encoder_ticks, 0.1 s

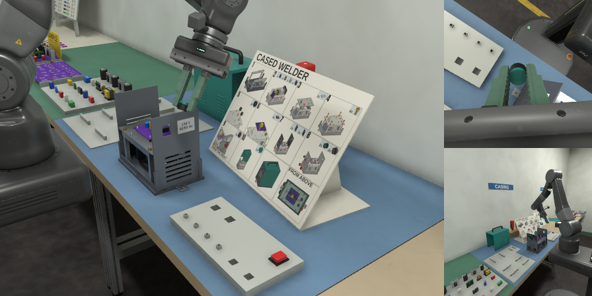R joints 21 32 97 -16 79 -54, 343 -236 1041, -50 -9 -86, -57 78 25, 20. Torso joints 511. Base. Camera -54 -946 1339, 51 74 -44, 82 -57 0
2282,2409,3150,1870,2945,1439,20,511,0,0,2048

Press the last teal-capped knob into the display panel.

2144,2398,3201,1842,3001,1560,0,511,0,0,2048
